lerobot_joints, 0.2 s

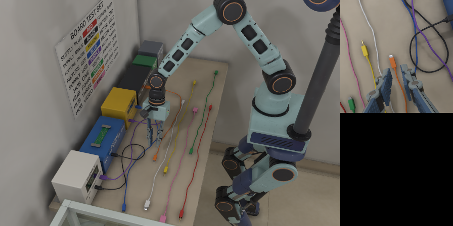R joints -17 33 6 110 18 32 -82, 464 233 86, 1 24 -97, 100 -3 0, 21. Torso joints 359. Base. Camera 165 1074 1074, 19 -70 -68, -96 -27 0
{"j1.pos": -16.6, "j2.pos": 33.0, "j3.pos": 5.5, "j4.pos": 110.3, "j5.pos": 18.0, "j6.pos": 32.5, "j7.pos": -81.9, "grip.pos": 15, "t1.pos": 358.8, "forward.pos": 0.0, "left.pos": 0.0, "turn_left.pos": 0.0}

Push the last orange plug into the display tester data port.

{"j1.pos": -18.0, "j2.pos": 33.9, "j3.pos": 6.4, "j4.pos": 109.4, "j5.pos": 17.3, "j6.pos": 32.6, "j7.pos": -81.9, "grip.pos": 15, "t1.pos": 358.8, "forward.pos": 0.2, "left.pos": 0.0, "turn_left.pos": 0.0}
